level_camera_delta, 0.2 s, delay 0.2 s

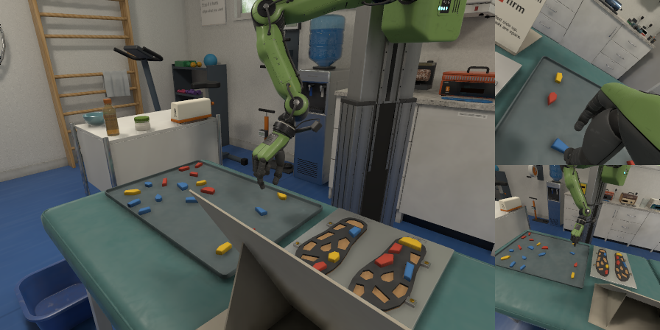R 56 351 768, 0 100 1, -83 1 -55, 16, tips 15 26 124, 15 70 126, 6 44 74, -10 40 66. Base. Camera 452, -1 36 93, 100 2 0

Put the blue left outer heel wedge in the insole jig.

R500527500500500500501t500499500i500500500m500500500r500500500 B500500500
